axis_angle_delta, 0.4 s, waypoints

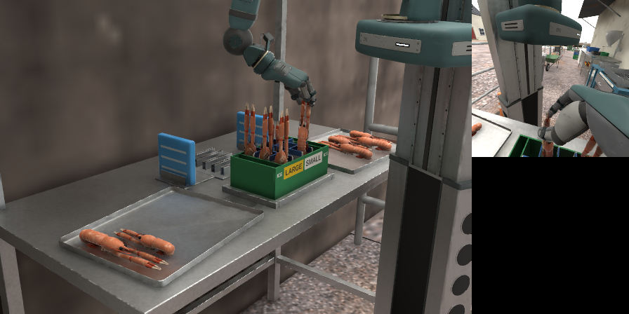R 236 -149 236, -56 -20 -81, -36 93 1, 12, tips 14 29 125, 15 66 126, 7 44 67. Base. Camera 914 991 522, -37 -87 -32, -92 39 0

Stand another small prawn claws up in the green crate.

position: 0.0 0.0 -6.4; rotation: -0.44 -0.77 0.46 0.2; gripper: 0.0; thumb: 0.0 0.5 -0.1; index: 0.0 -0.5 -0.1; middle: 0.0 0.0 0.1
base: 0.0 0.0 0.0
